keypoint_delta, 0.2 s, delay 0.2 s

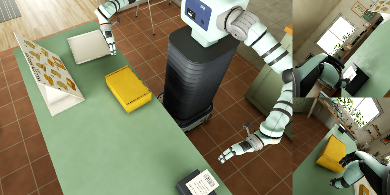R -197 804 874, 2 100 -9, 24 -9 -97, 48, tips 13 9 105, 18 70 106, 3 69 106. L 307 815 256, -48 84 -26, 75 55 37, 31, tips 13 -17 104, 18 -61 106, 4 -61 105. Base. Camera 1775, -1 83 56, 100 1 0

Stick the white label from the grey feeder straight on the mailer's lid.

R496500495498501505502501496t500500500i500500500m500500500 L519505479499500494499492483t500500500i500500499m500500500 B500500500
